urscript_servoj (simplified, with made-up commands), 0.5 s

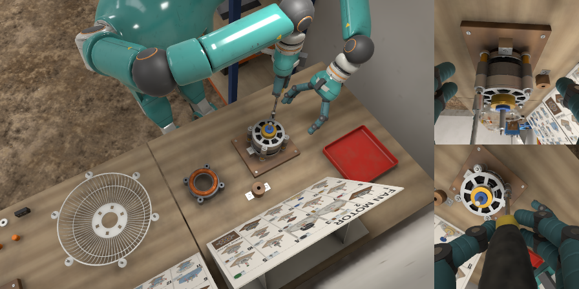R joints 140 35 -80 77 115 -96 -44, 481 53 253, 1 1 -100, -48 88 0, 15, tips 0 -17 145, 12 16 146, -12 17 146. L joints 123 70 -98 91 -41 62 19, 534 111 126, -12 -56 -82, 97 -23 1, 105, tips 0 61 146, 12 -60 147, -12 -61 147. Torso joints 387. Base. Camera 777 -405 930, -37 29 -88, 66 75 -3
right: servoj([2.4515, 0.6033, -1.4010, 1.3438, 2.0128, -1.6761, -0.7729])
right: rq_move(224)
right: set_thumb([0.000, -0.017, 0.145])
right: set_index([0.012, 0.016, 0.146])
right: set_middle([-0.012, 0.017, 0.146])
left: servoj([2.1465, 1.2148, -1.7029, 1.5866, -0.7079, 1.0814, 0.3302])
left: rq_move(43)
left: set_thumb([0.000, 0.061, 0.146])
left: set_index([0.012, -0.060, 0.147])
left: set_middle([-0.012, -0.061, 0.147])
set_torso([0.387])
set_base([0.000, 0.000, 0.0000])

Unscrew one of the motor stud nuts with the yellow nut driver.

right: servoj([2.5228, 0.6196, -1.5165, 1.3630, 2.1027, -1.6015, 0.3706])
right: rq_move(254)
right: set_thumb([0.000, 0.007, 0.134])
right: set_index([0.012, -0.003, 0.137])
right: set_middle([-0.012, -0.002, 0.138])
left: rq_move(42)
left: set_thumb([0.000, 0.062, 0.146])
left: set_index([0.012, -0.061, 0.147])
set_base([0.000, 0.000, -0.0002])
